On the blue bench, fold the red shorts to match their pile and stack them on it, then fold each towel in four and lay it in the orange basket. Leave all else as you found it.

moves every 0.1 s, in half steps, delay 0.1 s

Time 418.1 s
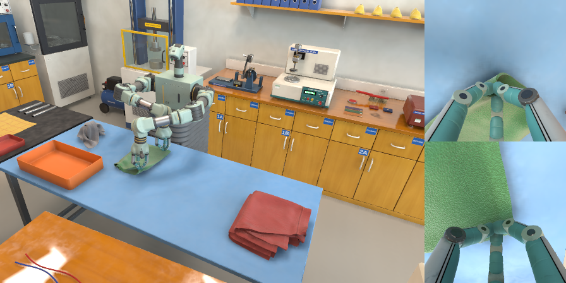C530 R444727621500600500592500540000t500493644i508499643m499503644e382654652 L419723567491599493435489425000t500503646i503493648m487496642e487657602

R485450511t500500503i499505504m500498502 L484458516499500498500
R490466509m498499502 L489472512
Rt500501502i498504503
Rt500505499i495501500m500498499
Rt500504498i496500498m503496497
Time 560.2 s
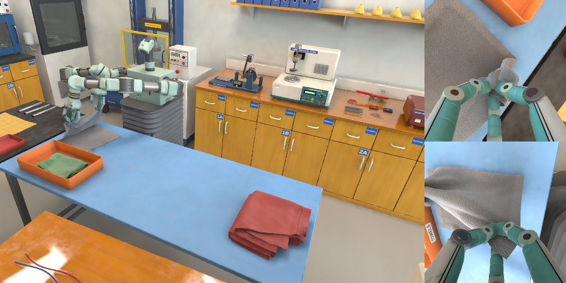C530 R330696682485596478582524552000t500497645i505504647m492508647e276656719 L304702643479596485426474438006t500507646i509491646m489492646e387645656

R550532471e534514449 L537524479489498485500
R548532472501504502500 L537524479489498485500
R546532474503504501500 L536524480491498484500
R544532475 L534526481491500486500
R543532476502504499500 L532526481493500485500
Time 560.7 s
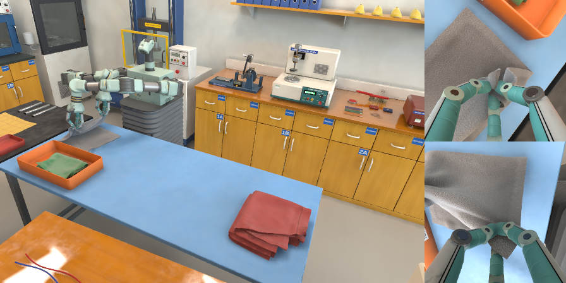C530 R339703676485597479583524551000t500497645i505504647m492508647e283658709 L310708639489597477424477440007t500507646i509491646m489492646e388645655

R541534476 L532526483493500485500
R539532477502504499500 L532524483493500485500
R537532479 L530522484493500485500
R537530479 L529520484494500487500
R536530480502502499500e529518472 L527520485496498487500
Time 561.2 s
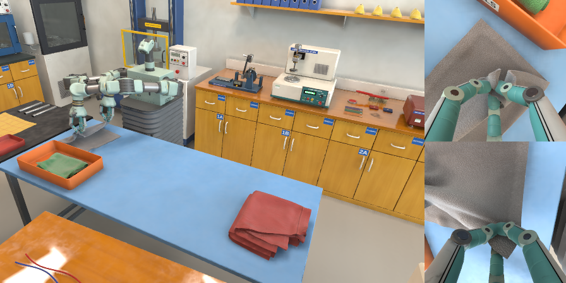C530 R346710672484597481584523549000t500497645i505504647m492508647e289663701 L316713635498596473422482441007t500507646i509491646m489492646e388646654

R532528483e525508475 L525518486496500487500e492522502
R529524484502504499500e521504481 L522516489496500489500
R520518491 L516512493
R513508494500502500500 L511506496
hold
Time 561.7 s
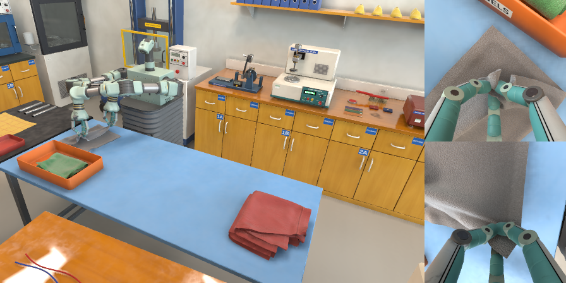C530 R352716668484597482585522548000t500497645i505504647m492508648e294665696 L321717632506595471420487441007t500507646i509490646m489492646e387649654

R504498501
hold
hold
R507500496 L508500493502500499500
R510502491 L512504486504500501500
R514506485501500502500 L517508475506500500500
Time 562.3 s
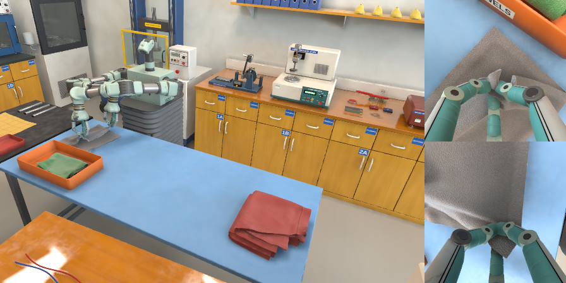C530 R353716667484597482585523548000t500497645i505504647m492508648e295665695 L321718632506595471420487441007t500507646i509490646m489492646e387649654

R515508482 L520512472509500501500
R517510480 L520512472511500503500
R517510480501500502500 L521512474511498503500
R517512482 L518512477511500503500
R517514482503500501500 L517512480511500503500
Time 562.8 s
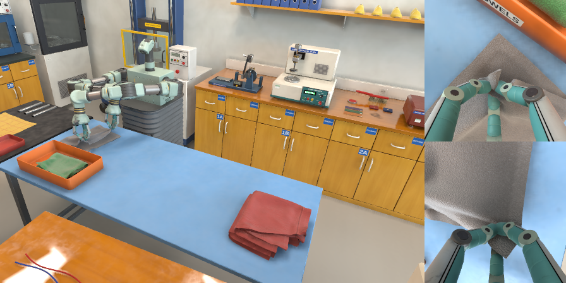C530 R355718663483597483585523548000t500497645i505504647m492508648e298665693 L325720627506597477421491440007t500507645i509490646m489492646e390651650

R518514484503500501500 L516512484513500502500
R516516484 L515510487514500504500
R517516486501500502500 L515510489514500504500
R515518489501500502500 L514510491512500504500
R515516489503500503500 L511508494509500503500
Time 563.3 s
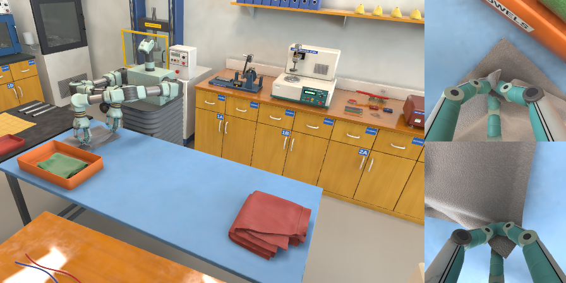C530 R358722660482597484585523548000t500497645i505504647m492508648e302667690 L327723624504599486421494439007t500507645i509490646m489492646e393654647

R512514492 L507506496509500501500
R509510495 L506504498
R506504498 L504500501504500501500
hold
hold
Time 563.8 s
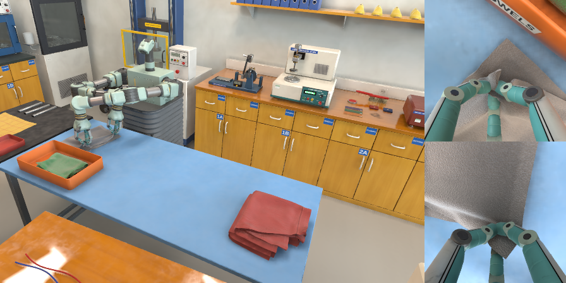C530 R359725659481597485584524548000t500497645i505504647m492508648e304669688 L328725623503600491421497439007t500507645i509490646m489492646e394656646

hold
R501500502 L503502501503500501500
R501502502 L501506502
R499504503 L499512503507500502500
R499506503 L499514504507500502500
R497506503500502500500 L499516504509500503500
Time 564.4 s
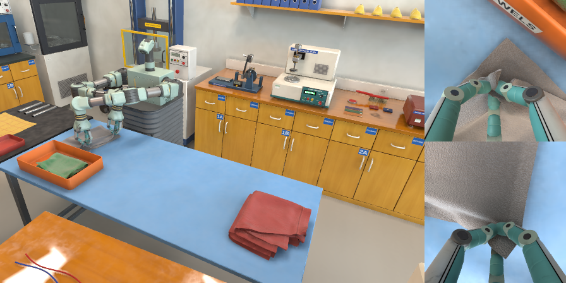C530 R359725658481597485584524548000t500497645i505504647m492508648e304669689 L328725623502600493421497439007t500507645i509490646m489492646e394657646

R497506503 L499516504509500503500
R499506503 L499514504509500503500
R499506503 L499512504507500502500
L501508504505500503500
hold
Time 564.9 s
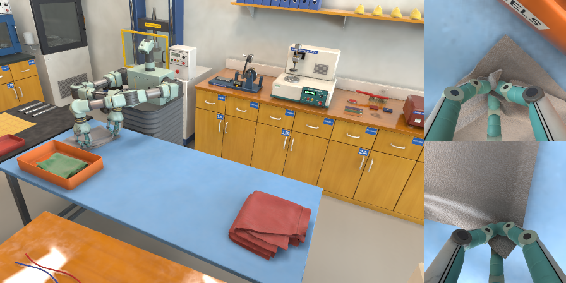C530 R358727659481597485585524548000t500497645i505504647m492508648e304670689 L327729623500600499421499439007t500507645i509490646m489491646e394661646

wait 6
R501498502
hold
hold
hold
hold
L503500503
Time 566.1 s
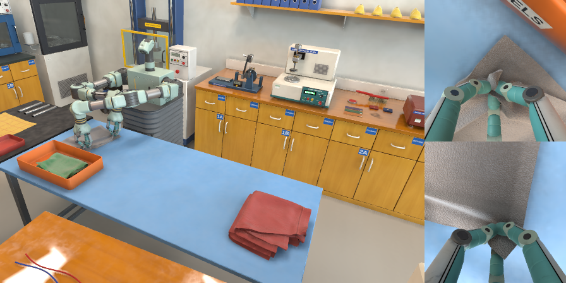C530 R358727659481597485585524548000t500497645i505504647m492508648e303671689 L327730623500600500421500439007t500507645i509490646m489492646e394661645

hold
hold
L503498501
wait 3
L503498501t500470478
L504498499t500478485i473520477m528519477
L503498497t500496496i490510493m511509493
L504498494t500507501i503503500m498501500
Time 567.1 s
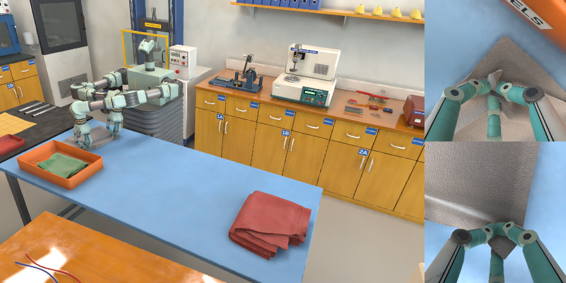C530 R358727659481597485585524548000t500497645i505504647m492508648e303671689 L327730623500600500421500439007t500507646i509490646m489492646e394662646

L504498492t500512501i508499501m493498501
L504498492i505499500m495499500
L504498492t500512500i509496500m492497500
L504498494t500504500
L504498494t500504500i511495501m491497500
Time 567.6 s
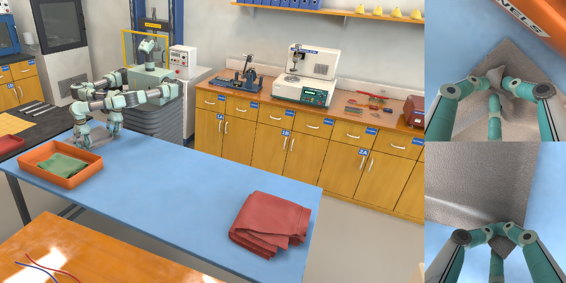C530 R358727659481597485585524548000t500497645i505504647m492508648e303671689 L327730622500600500421500439024t500521647i516491646m483489647e393662646

L504496494t500503500i509495501m491497500
L502496493t500504500i504497501m491497500
L503496495t500504500i501498500m493497499
L503498495t500504500i500499500m494497499
L504498494t500505500i503498500m494497500
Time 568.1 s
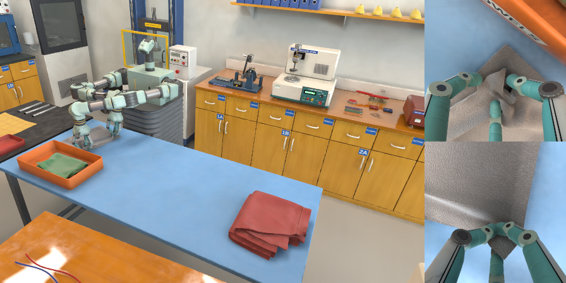C530 R358727659481597485585524548000t500497645i505504647m492508648e303671689 L327730620500600500421500439044t500527647i526485647m472485646e392662647

L504498494t500504500
L504498494t500505500i504498500m496497500
Lm499499500
L505498496t500505500i504498500m499499500
Lm501500501
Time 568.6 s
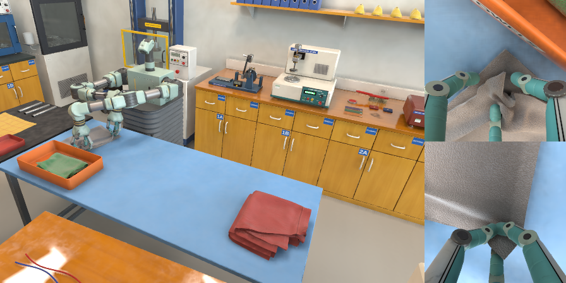C530 R358727659481597485585524548000t500497645i505504647m492508648e303671689 L327730618500600500421500439056t500534647i529483647m466480646e392663647

Lt500504500i504498500m499500501
L504496501t500504500i504498500
Lm499500500
hold
hold
